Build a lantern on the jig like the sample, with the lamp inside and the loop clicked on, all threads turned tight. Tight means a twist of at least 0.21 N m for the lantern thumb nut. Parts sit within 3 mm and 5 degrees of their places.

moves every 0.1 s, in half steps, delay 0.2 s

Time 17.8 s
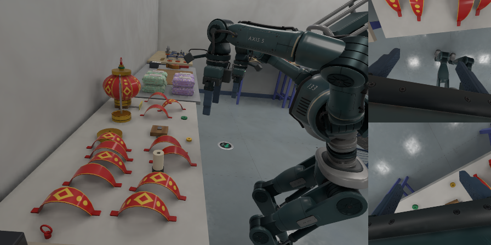C525 R570574508500600500465500406110e616530567 L526559410500600500535500594110e587511366

hold
R500496500 L500496500
R500484500e500484500 L500484500e500484500
R500468500e500466500 L500468500e500466500
R500454500e500454500 L500454500e500454500
R500444500e502450499 L500446500e501452502
R500446500e501454497 L500448500e501454502
R500454500e500458500 L500454500e501456502
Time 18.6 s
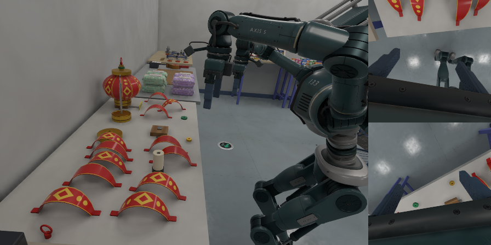C525 R569565508500600500465500406110e616521567 L526549410500600500535500594110e587503366

R500460500e500458500 L500458500e500458500
R500462500e500458500 L500460500e499458498
R500458500e500456500 L500456500e500456500
R500458500e500458500 L500458500e500458500
R500462500e500460500 L500464500e499460498
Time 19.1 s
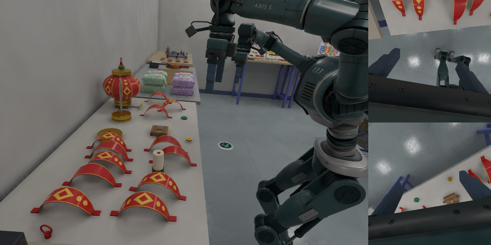C525 R570554508500600500465500406110e616510567 L526539410500600500535500594110e587491367

R500474500e499468503 L500476500e498466497
hold
hold
hold
hold
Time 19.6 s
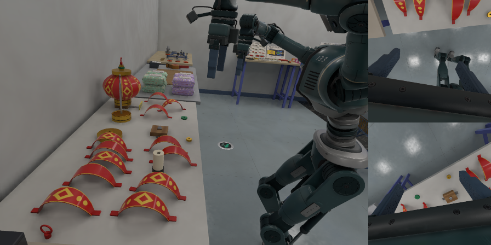C525 R570548508500600500465500406110e616503567 L526532410500600500535500594110e587485366

hold
hold
L501498497
L501498493500498500500
L502498483501494502500
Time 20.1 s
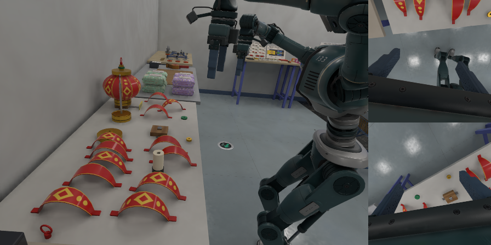C525 R570548508500600500465500406110e616503567 L526532409500600500535500594110e587485366

L502498476501492502500
L505496468501490502500e518500483
L505496460503488501500e523500480
L508498454504486503500e526506474
L511502450504484503500e528512468
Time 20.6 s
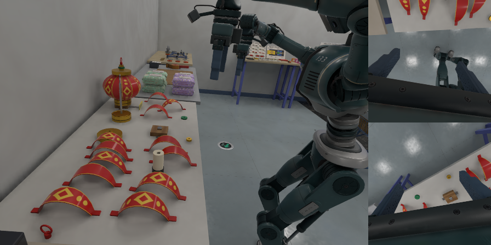C525 R570547508500600500465500406110e616503567 L528531402499600502526498596110e591486362

L512504447505484502500e530514467
L515506446506482499500e530518464
L517510445506482499500e532524463
L520516445509482500500e533528461
L522524449511482499500e533534461
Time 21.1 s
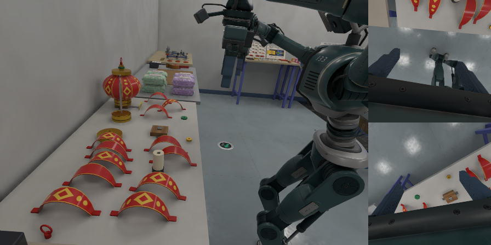C525 R570547508500600500465500406110e616503567 L531533389497600507513494599110e599490353

L523530455512482498500e531540462
L523536464513484495500e526546465
L522540474515486494500e521552468
L520546482515488494500e517558470
L518550495515492494500e511558475
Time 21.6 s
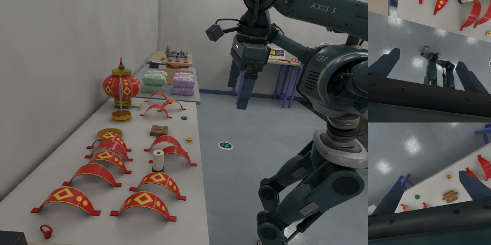C525 R570547508500600500465500406110e616503567 L537541379498598518497482598110e607502343

L517550509517496493500e503560480
L514550522516498491500e496566484
L511548535516502491500e490562490
L508546546514506492500e479564496
L507540558512508493500e471558502
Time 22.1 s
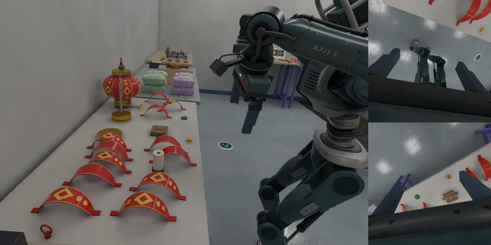C525 R570547508500600500465500406110e616503567 L541554382504595532492468594110e607518338

L506534568510512494500e464552506
L506528572509514495500e459548514
Re500502500 L505520578507516496500e453540519
L506514579503518498500e450530521
L507506586501522502500e445522529
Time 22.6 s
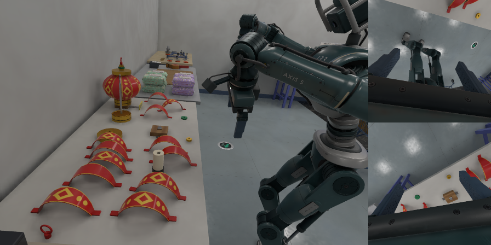C525 R569547508500600500465500406110e616503567 L542563400513591540500460592110e598531340

L509502582497522502500e444512531
L512498574495522503500e449498531
L513494568494520506500e451492535
L513492564491520508500e452484534
L513490559489518509500e455480534
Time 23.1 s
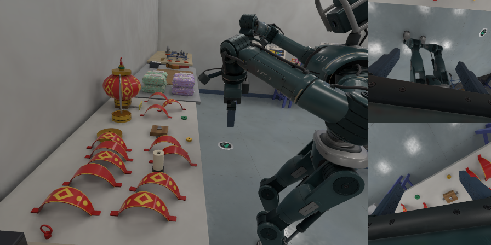C525 R570547508500600500465500406110e616504567 L545563420518592534519463591110e584534349

Re500500500 L513488552487518510500e461472536
L513488543487516510500e468472532
L512488537485514511500e470466533
L510488531485512511500e475462530
L509488525486510512500e480462530
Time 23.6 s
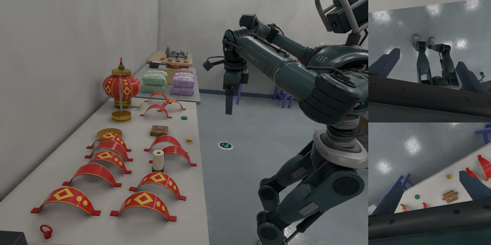C525 R570547508500600500465500406110e616504567 L549560434513598518537478590110e574527358

L508490518486510512500e484468525
L508490514487508510500e488468523
L506492510489506509500e492468518
L504492507489504509500e494472515
L503494505491504508500e496476514
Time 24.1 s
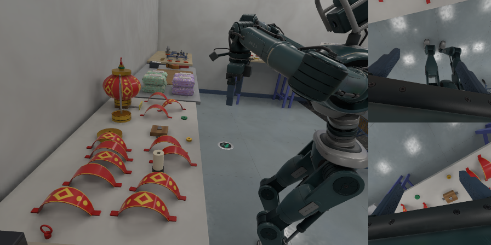C525 R570547508500600500465500406110e616503567 L550557438505600507545492589110e570517364

L502494503492504507500
L502496503496502505500
L501496502e500488504
L500498500498500501500
hold
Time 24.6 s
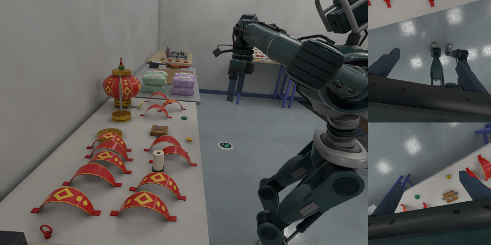C525 R570547508500600500465500406110e616504567 L551556439500600501547499588110e570513367

hold
B501499501
B505496502
B510492505
B515488508
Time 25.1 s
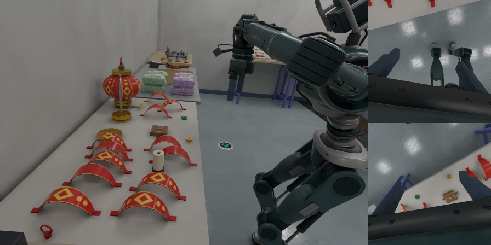C525 R569547509500600500466500406110e615504568 L550556439500600500547500588110e569513367

B521484511
B526480514
B530476516
B534473518
B538470520
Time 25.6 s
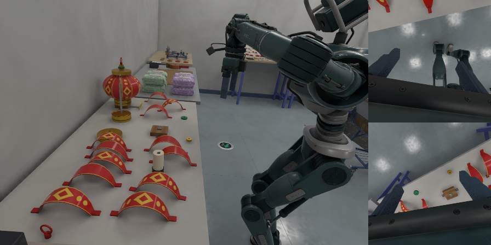C525 R559547517500600500470500405110e603503578 L544556447500600500543500590110e566513376

B542468522
B545465524
B547464525
L500500500 B549462526
B549463526
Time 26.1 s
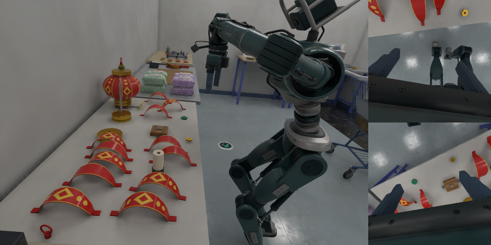C525 R540547532500600500478500403110e578504596 L530556461500600500536500593110e557513391

B550462526
B551462526
B550462526
B548463525
B546464525
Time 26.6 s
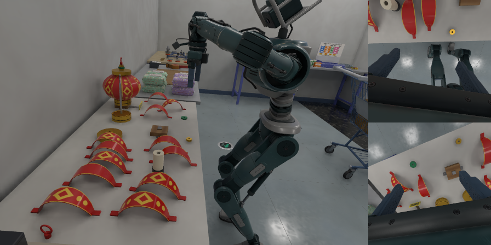C525 R512547548500600500488500401110e547503615 L510556477500600500526500597110e546513409

B543467523
B540469522
B537471519
B533474517
B528478515
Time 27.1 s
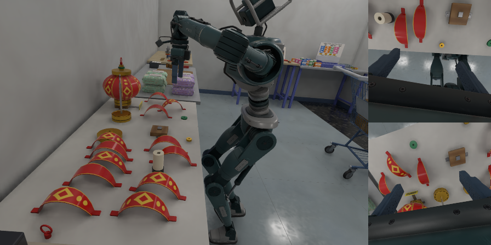C525 R491547559500600500496500400110e519504628 L494556487500600500518500598110e535513423

B523482513
B518486510
B513489507
B508494504
hold
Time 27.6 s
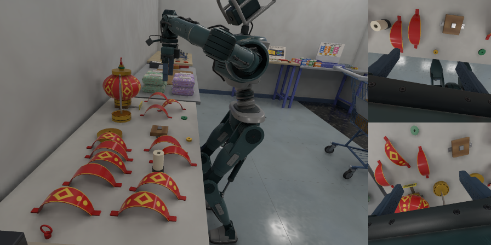C525 R480548563500600500500500400110e504504634 L486556492500600500514500599110e529513430

hold
hold
hold
hold
hold
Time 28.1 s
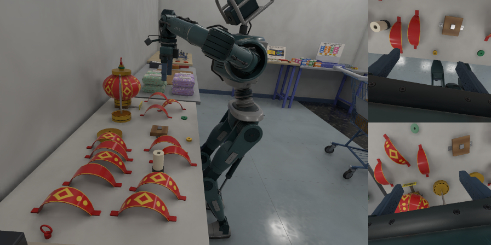C525 R480547563500600500500500400110e503504634 L486556492500600500514500599110e529513430

hold
R484506500497518502460
R463512503492540502460
R439520502489564504460
R426524503486580503460
R425524501483582503460
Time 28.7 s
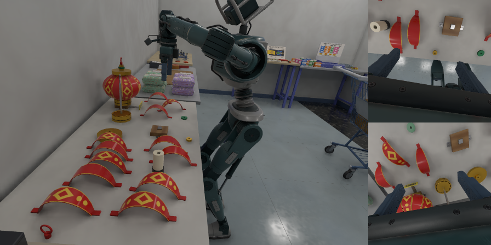C525 R475549563498600496481496402095e503505635 L486556492500600500514500599110e528513430

R432520502483574503464
R444516502488562502500e500502500
R449514503488554500500
R441516501483564498500
R428524502478576498500
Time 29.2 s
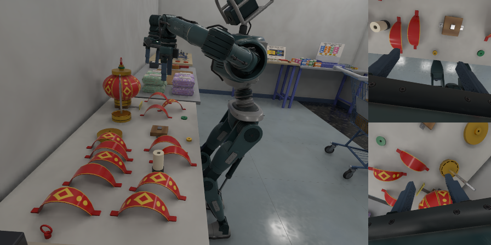C525 R457554564491599487425485435050e502508635 L486556492500600500514500599110e528513430

R430522503479574496500
R442518503482562496500
R446514503484556495500
R444516502480558493500
R435520502476568490500
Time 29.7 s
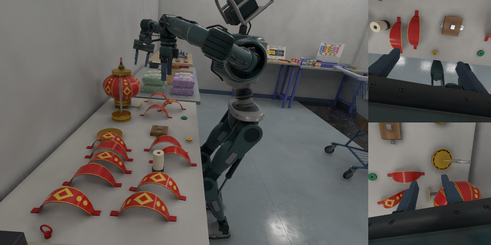C525 R441559564484596478402482492045e500512633 L486556492500600500514500599110e528513430

R429522504474574490500
R436520504476564490500
R452518500482548492500
R463526496488532495500
R472536491492520498500
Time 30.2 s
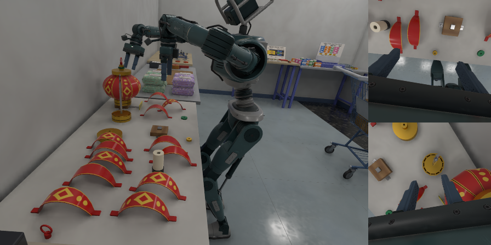C525 R424565565477592469415497553045e497518627 L486556492500600500514500599110e528513430

R482528492496510500500
R494510497498504501500
R500498500
hold
R499504498
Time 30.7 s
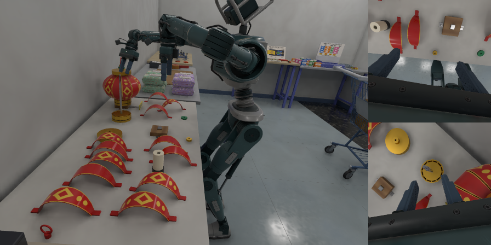C525 R420570563475591467421500561045e496521625 L486556492500600500514500599110e528513430

R494522490
R490544478
R485564469
R482570469
R484562475
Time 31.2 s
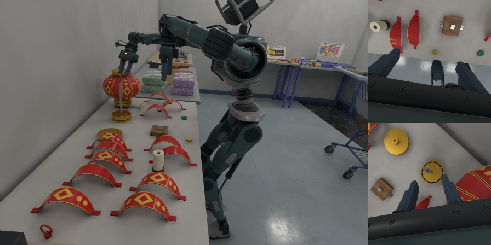C525 R418576560475591467421500561045e494525620 L486556492500600500514500599110e528513430

R487544485
R493524492
hold
R500500500
R500500500500502500460
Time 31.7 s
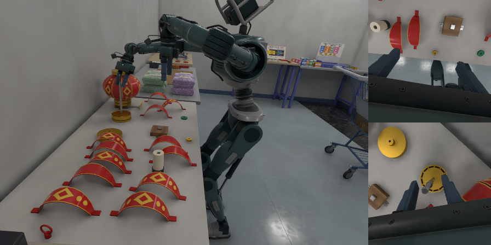C525 R415588556475591467421500561045e493531613 L486556492500600500514500599110e528513430

R500500500500502500460
R500500500500500500460
hold
hold
hold
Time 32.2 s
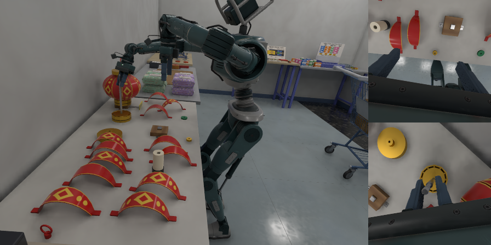C525 R415588556475591468421500561014e493531613 L486556492500600500514500599110e528513430

hold
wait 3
R500478500 L498514488493486499460
R502454499 L497532474487468501500
R511436491 L496554456478448501500
R523436485498498501500 L495566446471434502500
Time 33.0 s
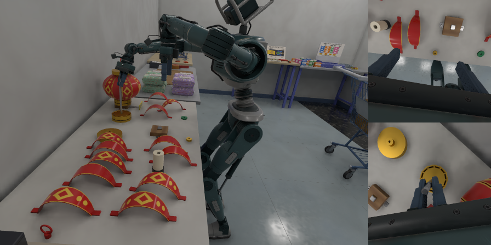C525 R415584556475591468421500561011e493529613 L486559489500600495504505600101e528513430

R535454480e504464523 L493570442471432505500
R540472477498496501500e505470525 L495564446472436507500
R551484469500496500500 L496550456476450507500
R558482465500496500500 L497540467481460506500
R557484466500496500500 L496544464478456510500
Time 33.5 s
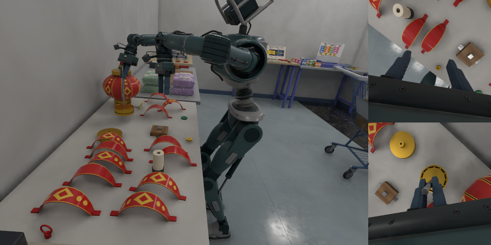C525 R423575551475591467420500560011e494521619 L484574477505596474454525585070e527517430

R550484470500496500500 L496556452472446516500e488512507
R555484467500496500500 L494562448470442519500e486516508
R564480462500496500500 L495560450468444520500e483520510
R558480465500496500500 L497548458474454519500e484518512
R548484471500496500500 L497538467478464517500
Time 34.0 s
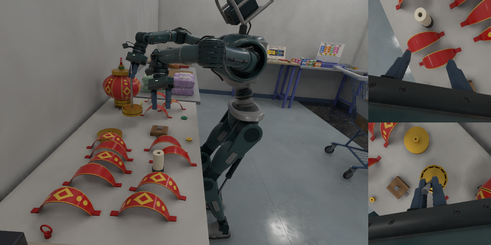C525 R438571542476591466418500557011e496516622 L483588465510589456420533549070e523521432

R555484467498496501500 L496544464475460521500
R566480458498494501500 L494556453469452527500
R564480462500494500500 L496562447465450531500
R550486470 L496558452467452530500
R528490484 L496548461474462526500
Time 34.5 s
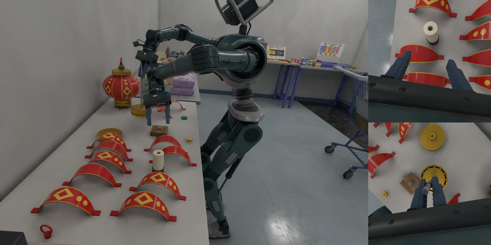C525 R454567533478591465415500553011e497511621 L482601454515578439403522505070e518528436

L498536469480474521500
L503534469486484512500
L505532468492490507500
L505522476496496505500e502506499
L502508492
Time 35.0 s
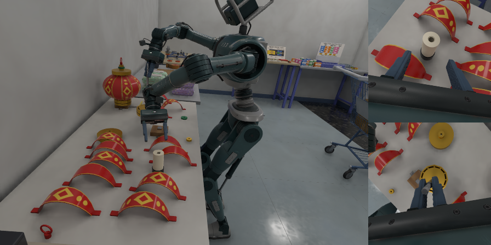C525 R459565530478591465415500553011e497510620 L482613444519568429403503476070e516535438

hold
hold
R518508487 L506514483502500499500
R540520473 L512528464
R566534458 L516540452
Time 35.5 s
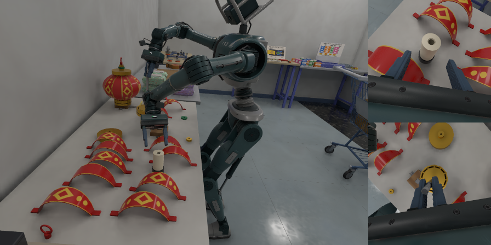C525 R459566530478591465415500553011e497509620 L482615442519567428403501475070e517535437

R576542452 L514542451e522528483
R572546457 L512540456e524528482
R557540466e497502467 L509530467500500500465e515518489
R531536482e498504476 L505516484
R513526495 L502504495
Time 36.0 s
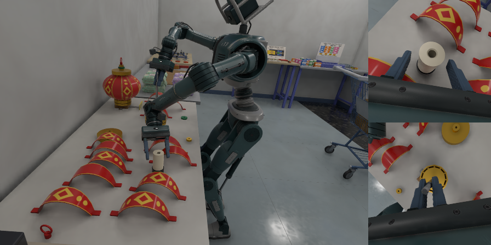C525 R475576519478591465415500553011e496510612 L486625430519567429403501475069e522541433

R501516502
hold
hold
hold
L500500500500500500493
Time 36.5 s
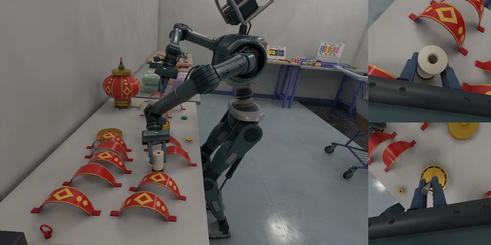C525 R478581518478591465415500553011e495511610 L486626429519567429403501475041e522541433

L500500500500500500504
R501502502
R501508502
hold
hold
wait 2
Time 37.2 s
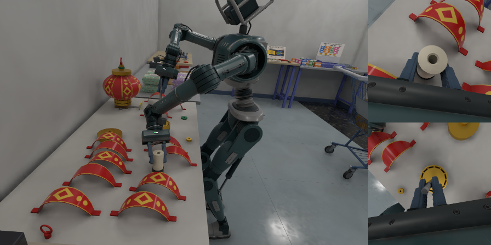C525 R478582518478591465415500553011e495512610 L486626429519567429403501475041e522541433

hold
R500506500500498500526
hold
R500506500500500500500
hold
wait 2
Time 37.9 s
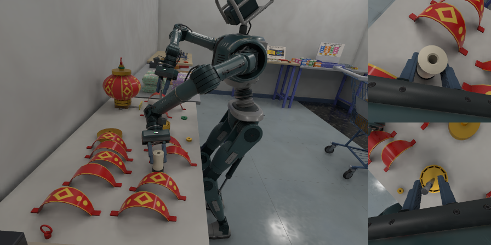C525 R478583518478591465415500552037e495512610 L486626429519567429403501475041e522541433

R502488503 L500486500
R509468511 L500464500
R514442522 L500442504503506498500
R518422529 L500430512509512495500
R515430535502504499500 L496432518514520492500
R509460536502510495500 L497448523517524490500e527466478
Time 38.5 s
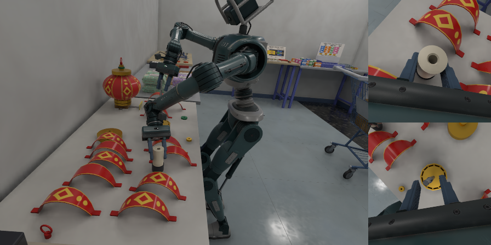C525 R480572522478591465415500552037e497507616 L486616430517569430402504479041e526536430

R499496539503516489500 L494454531524534489500e530468481
R489524545504522486500 L491444542532546484500
R485544554505530484539 L489434550536558482500
R481558564505536481500 L487430555537564484500
R482554563506536483500 L488434557534564488500
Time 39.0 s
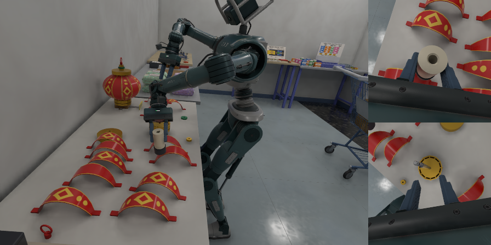C525 R480570532481593469423505563037e499506624 L485602438506582443402515511041e536528423

R486544552507530487500e503510517 L488440553531560490500
R485542547507528487500 L490450543524552493500
R481550559507536484500 L490462535519544496500
R480556566509540483500 L489462538518544499500e518488495
R481550561508536486500 L488452548522556502500
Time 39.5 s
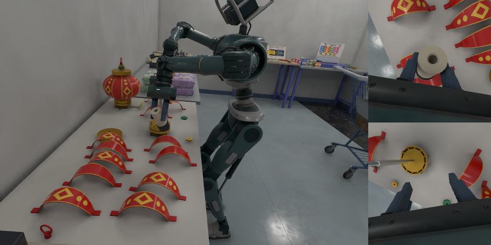C525 R475583546487597479446510584076e499511630 L482587451490594468423513563041e545525420

R486544552508530489500 L486442556524566505500
R485542550508530491500 L487438562523572508500
R482546554510532490500 L486440561520572512500
R481552561512536489500 L487446555518564515500
R483552560510536490500 L492456546513554515500
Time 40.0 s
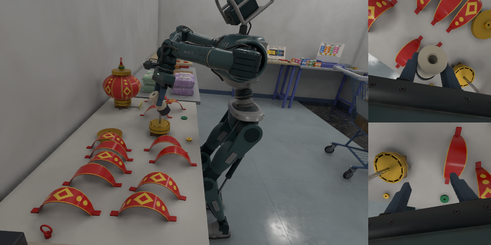C525 R470596562493599490476508597076e499516634 L478573465476597497468495595041e550524418

R487542546508528493500 L494466538511542515500
R490538531507518496500 L495466540510544517500
R495544519505512497500 L493460550509554525500
R497540511 L495456560511564533500
R498522505500502500500 L497454568512568537500
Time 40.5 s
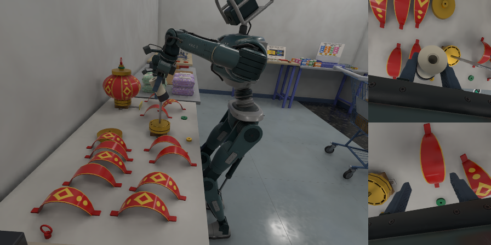C525 R467609574499600499502501600076e499522635 L476561478464590524521483596041e553524418

L502456568509566541500
L503458567509566545500
L503466558509556541500e509498500
L503476546506542531500
L503484530503526521500
